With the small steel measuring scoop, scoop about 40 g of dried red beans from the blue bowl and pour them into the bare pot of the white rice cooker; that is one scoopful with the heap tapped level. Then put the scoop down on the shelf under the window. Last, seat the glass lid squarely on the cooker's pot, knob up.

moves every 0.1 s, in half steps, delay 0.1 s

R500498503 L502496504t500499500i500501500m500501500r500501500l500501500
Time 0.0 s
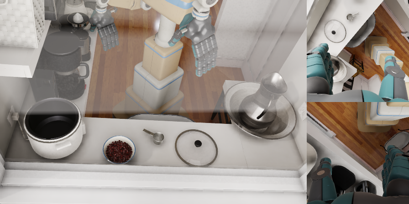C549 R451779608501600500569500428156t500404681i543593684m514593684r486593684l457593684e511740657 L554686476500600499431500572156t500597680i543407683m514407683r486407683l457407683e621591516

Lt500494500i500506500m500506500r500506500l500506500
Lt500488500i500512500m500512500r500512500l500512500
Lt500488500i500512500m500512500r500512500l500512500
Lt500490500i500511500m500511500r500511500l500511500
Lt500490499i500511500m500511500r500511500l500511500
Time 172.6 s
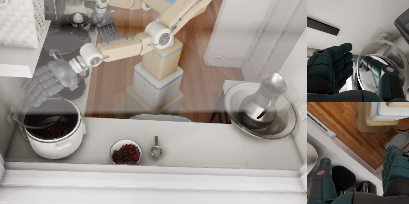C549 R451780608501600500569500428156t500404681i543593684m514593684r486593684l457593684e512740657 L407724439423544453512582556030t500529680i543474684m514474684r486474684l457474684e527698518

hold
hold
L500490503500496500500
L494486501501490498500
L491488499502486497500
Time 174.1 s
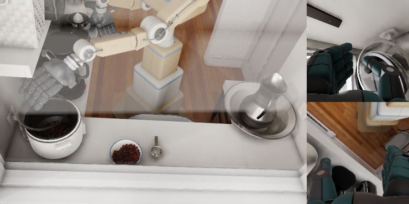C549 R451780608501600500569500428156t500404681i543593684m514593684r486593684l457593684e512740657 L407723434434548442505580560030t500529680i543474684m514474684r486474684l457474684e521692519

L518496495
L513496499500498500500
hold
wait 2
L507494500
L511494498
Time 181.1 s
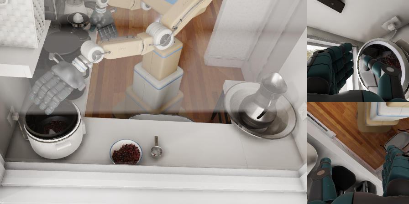C549 R451780608501600500569500428156t500404681i543593684m514593684r486593684l457593684e512740657 L418723430438550440504579561030t500529680i543474684m514474684r486474684l457474684e528699517

L504496501
L504496501
hold
hold
hold
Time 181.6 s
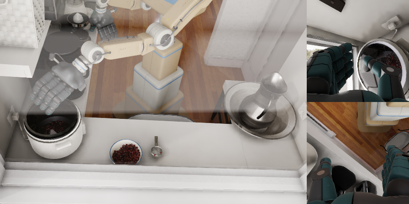C549 R451780608501600500569500428156t500404681i543593684m514593684r486593684l457593684e512740657 L418723429438550440504579561030t500529680i543474684m514474684r486474684l457474684e528698517

hold
L500496503
hold
L502496504
hold
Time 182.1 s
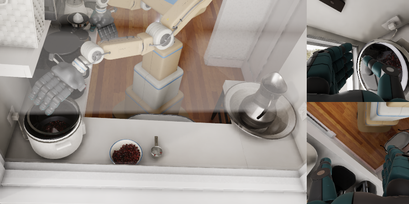C549 R451780608501600500569500428156t500404681i543593684m514593684r486593684l457593684e512740657 L418723429438550440504579561030t500529680i543474684m514474684r486474684l457474684e528698517

hold
L502488504
L502480504
L509480501501502498500
L520486497504504498500
L526490491504504498500
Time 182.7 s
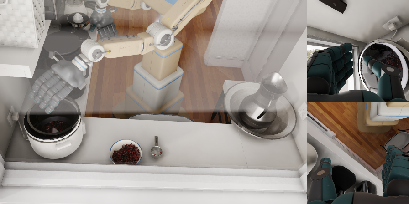C549 R451780608501600500569500428156t500404681i543593684m514593684r486593684l457593684e512740657 L419721429437551441506578562030t500529680i543474684m514474684r486474684l457474684e529698516

L527494490502506497500
L526496491502506497500
L521498495504504498500
L513500499
L506504502
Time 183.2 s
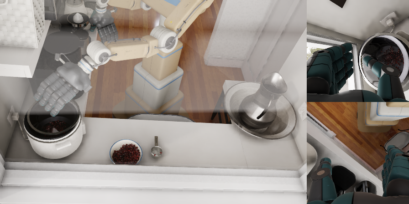C549 R451780608501600501569500428156t500404681i543593684m514593684r486593684l457593684e512740657 L424721427436554445510576564030t500529680i543474684m514474684r486474684l457474684e532699513

L502508504
L502506504
L502506501
L501504498t500502501
L501504498
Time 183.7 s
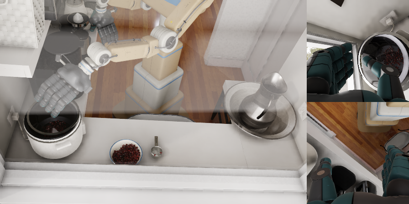C549 R451780608501600500569500428156t500404681i543593684m514593684r486593684l457593684e512740657 L424722426436554445510576564028t500527679i543474684m514474684r486474684l457474684e533699513

L501504498
L502502497t500504502
L502502497t500505502
Lt500506502
hold
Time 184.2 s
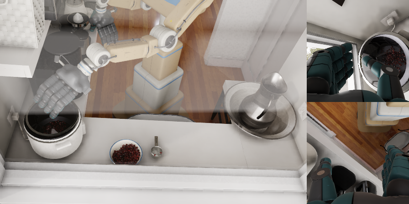C549 R451780608501600500569500428156t500404681i543593684m514593684r486593684l457593684e512740657 L423722425436554445510576564028t500527680i543474684m514474684r486474684l457474684e532697512

hold
L504504501t500506501
L504502498
L502502497t500506501
L503502495t500506501
L503502495
L503502495
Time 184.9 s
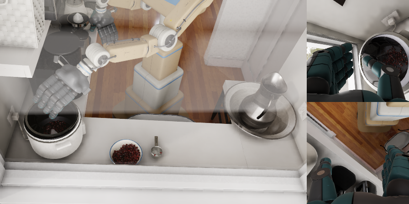C549 R451780608501600500569500428156t500404681i543593684m514593684r486593684l457593684e512740657 L423721424436554445510576564030t500529680i543474684m514474684r486474684l457474684e531696511

L503504495
L503504495
hold
Lt500504501
hold
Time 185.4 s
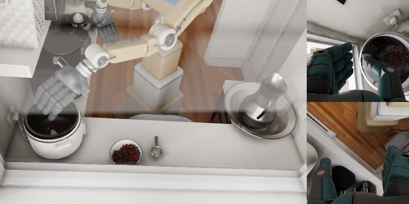C549 R451780608501600500569500428156t500404681i543593684m514593684r486593684l457593684e512740657 L423721423436554445510576564031t500530680i543474684m514474684r486474684l457474684e531694511

hold
L504504501
L504504498t500503501
L504504498
L504504498
hold
L504504501498500499500
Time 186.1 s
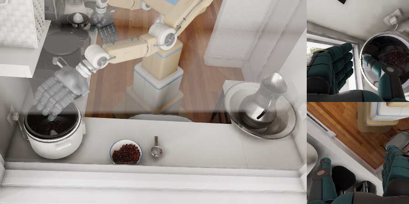C549 R451780608501600500569500428156t500404681i543593684m514593684r486593684l457593684e512740657 L422721422436554445510576564030t500530680i543474684m514474684r486474684l457474684e530693510

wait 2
L506502502
L506500502t500503501
L505496503
L505494503
L505488503
L503484502t500501500
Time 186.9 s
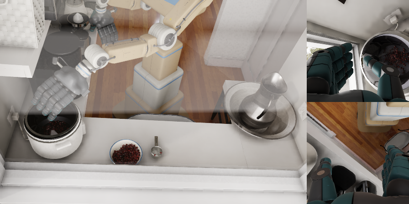C549 R451780608501600500569500428156t500404681i543593684m514593684r486593684l457593684e512740657 L423721422436554445510576564031t500531681i543474684m514474684r486474684l457474684e530693510

L503478502t500499500
L502474504
L502478504t500498500
L502484504t500498500
Lt500499500
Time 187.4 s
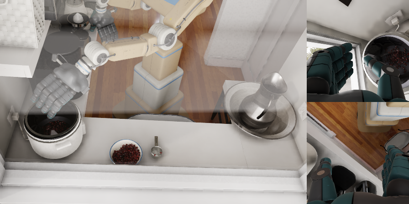C549 R451780608501600500569500428156t500404681i543593684m514593684r486593684l457593684e512740657 L423717422437554445510576564031t500531681i543474684m514474684r486474684l457474684e530692510

hold
hold
L514490512
L529484521
L545480529
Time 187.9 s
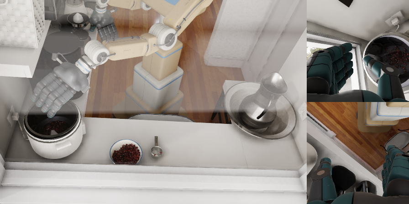C549 R451780608501600501569500428156t500404681i543593684m514593684r486593684l457593684e512740657 L423716422436554445510576564030t500530681i543474684m514474684r486474684l457474684e531694510

L558474539t500501500i500498500m500498500r500498500l500498500
L565472543t500507500i500493500m500493500r500493500l500493500
L569474544498500499500t500512500i500487500m500487500r500487500l500487500
L577476544496502499500t500513500i500487500m500487500r500487500l500487500
L584478544494504501500t500510499
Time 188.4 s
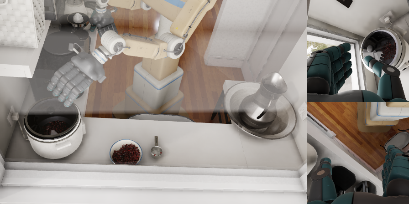C549 R451780608501600500569500428156t500404681i543593684m514593684r486593684l457593684e512740657 L441709434436553444510577562046t500536681i543465684m514465684r486465684l457465684e547711514

L585480546493504503500
L585480546492504501500
L580480542493502500500
L571482538493502500500
L552488530
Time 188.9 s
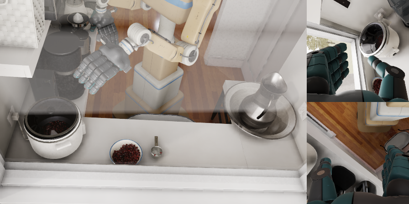C549 R451779608501600500569500428156t500404681i543593684m514593684r486593684l457593684e512740657 L463704445434548442511582556060t500544680i543459684m514459684r486459684l457459684e566722519

L535492520497502500500
L516494509
L505496503
hold
hold
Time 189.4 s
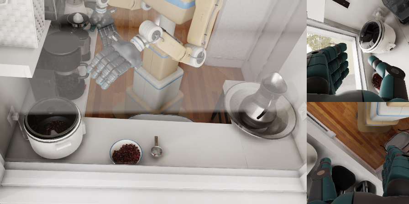C549 R451780608501600501569500428156t500404681i543593684m514593684r486593684l457593684e511740657 L469703448433547442511583554060t500544680i543459684m514459684r486459684l457459684e571724519

hold
hold
L499496504
hold
hold
L499496504
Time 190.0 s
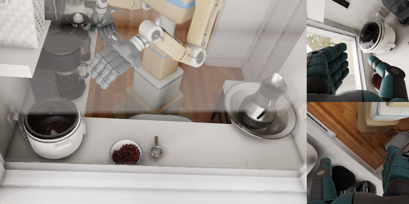C549 R451780608501600501569500428156t500404681i543593684m514593684r486593684l457593684e512740657 L469703449433547442511583554060t500544680i543459684m514459684r486459684l457459684e571724519

hold
hold
hold
hold
hold
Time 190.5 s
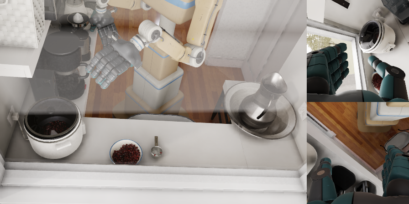C549 R451780608501600501569500428156t500404681i543593684m514593684r486593684l457593684e512740657 L469703449433547442511583554060t500544680i543459684m514459684r486459684l457459684e571724519

hold
hold
hold
hold
hold
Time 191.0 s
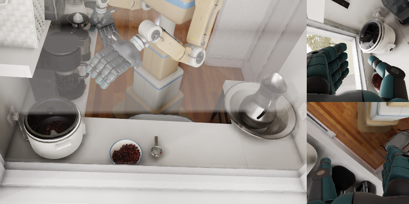C549 R451780608501600501569500428156t500404681i543593684m514593684r486593684l457593684e512740657 L469703449433547442511583554060t500544680i543459684m514459684r486459684l457459684e571724519

done
